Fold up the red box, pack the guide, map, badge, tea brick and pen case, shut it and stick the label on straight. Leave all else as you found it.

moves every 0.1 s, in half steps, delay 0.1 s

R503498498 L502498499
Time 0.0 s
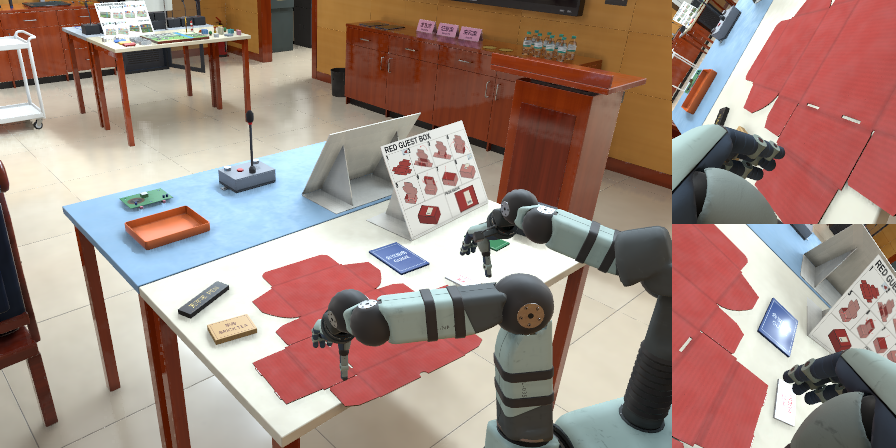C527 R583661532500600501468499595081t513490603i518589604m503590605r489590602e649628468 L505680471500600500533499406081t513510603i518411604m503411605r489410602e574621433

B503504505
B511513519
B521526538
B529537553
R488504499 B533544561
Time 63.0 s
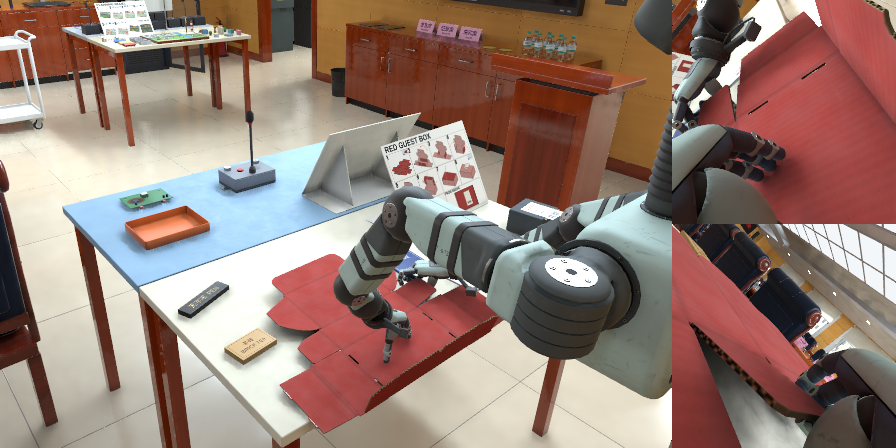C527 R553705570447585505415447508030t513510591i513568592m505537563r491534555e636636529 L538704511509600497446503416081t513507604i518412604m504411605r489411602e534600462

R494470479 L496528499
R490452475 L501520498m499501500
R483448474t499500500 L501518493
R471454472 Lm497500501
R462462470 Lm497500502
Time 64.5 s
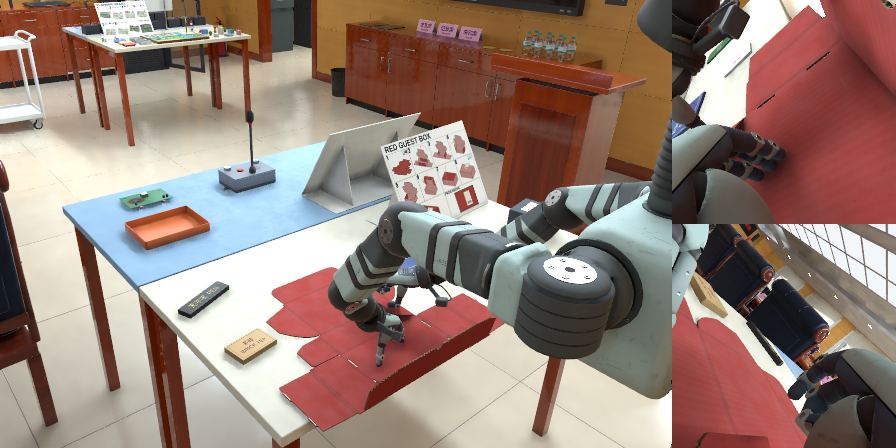C527 R530700549447585505416447508030t512510591i513568592m505537562r491534555e625628529 L536707512509600497446503416081t513509603i518412604m504412605r489411602e533605461

Lt501497500m495500502
Rt501500500 Lt501496500
Lt501496501
R500502500
Lm495500501
hold
Rt500499500
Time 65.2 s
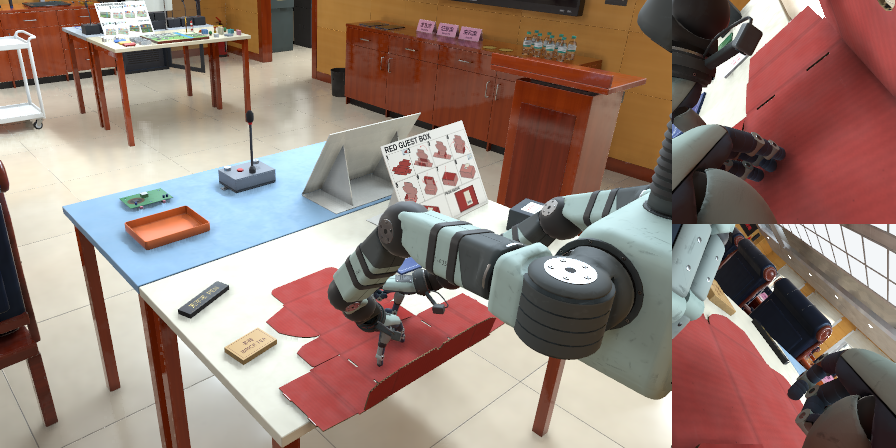C527 R529702548447585505416447508029t513510591i513568592m505537562r491534555e624631527 L536707512509600497446503416081t513507603i518412604m504412606r489411602e533605461

hold
hold
hold
Lm495500500
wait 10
Lm495500502
hold
hold
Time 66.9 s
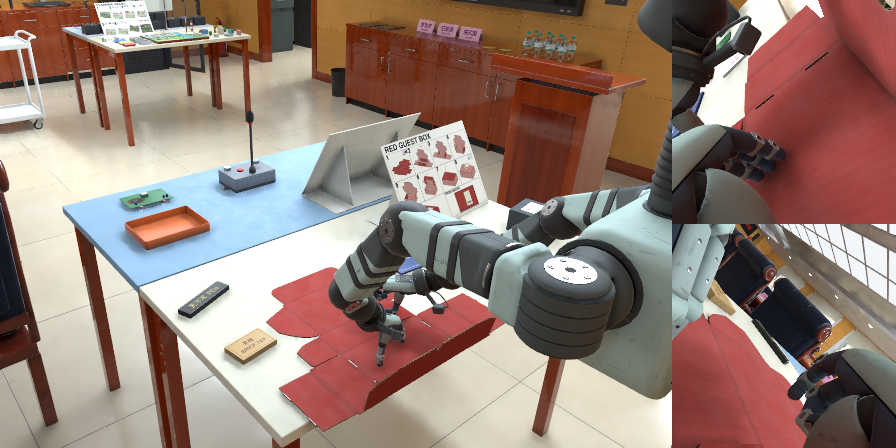C527 R529702548447585505416447508030t513510591i513568592m505537562r491534555e624631527 L536707512509600497446502416081t513507603i518412604m503412605r489411602e533605461

hold
L500518497
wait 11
Lm496499500
hold
hold
hold
hold
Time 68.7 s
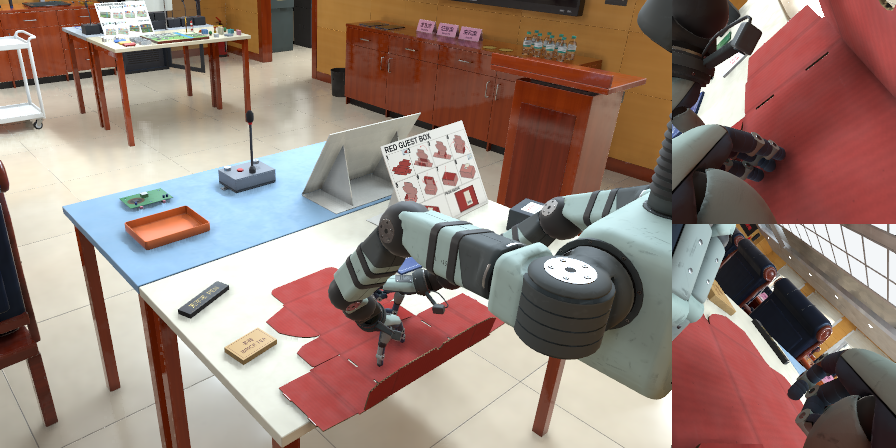C527 R529702548447585505416447508030t513510591i513568592m505537562r491534555e624631527 L536707512509600497446502416081t513507603i518412604m503412605r489411602e533605461

hold
Rt500499499
Lm496500502
hold
hold
hold
Lt501498500
Lt501497500
hold
Lt501497501
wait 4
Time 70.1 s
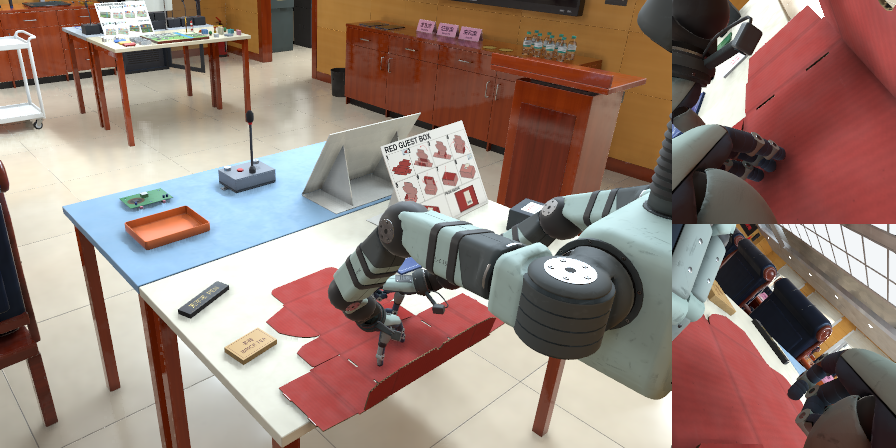C527 R529702548447585505416447508030t513510591i513568592m505537562r491534555e624631527 L536707512509600497446502416081t513507604i518412604m503412605r489411602e533605461

Lt500497500
hold
hold
hold
hold
hold
hold
Rt500498500
hold
hold
hold
hold
Rt501500500
hold
Rt501501499
hold
hold
hold
Lm496500501
hold
hold
hold
Lt499497501
Rt500499500
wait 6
Rt499500500
hold
hold
hold
hold
